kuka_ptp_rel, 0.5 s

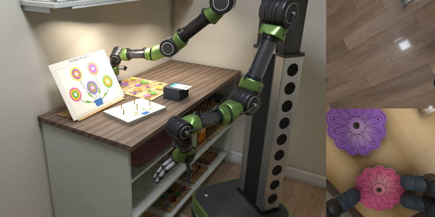R joints 41 42 42 -32 -56 -126, 555 -693 815, 0 0 -100, -12 99 0, 42, tips 0 -30 130, 12 29 131, -12 28 131. L joints 16 18 73 2 -114 -15, 566 326 765, 32 -11 -94, -95 -7 -31, 126, tips 0 75 145, 12 -74 147, -12 -74 147. Torso joints 628. Base. Camera 1011 1373 1538, -33 -86 -39, -94 35 1

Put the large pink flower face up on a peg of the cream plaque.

R: GRIP(27.1)
R: SET_thumb({thumb_x 0.0, thumb_y 2.9, thumb_z -1.9})
R: SET_index({index_x 0.0, index_y -1.7, index_z -0.9})
R: SET_middle({middle_x 0.0, middle_y -1.2, middle_z -0.9})
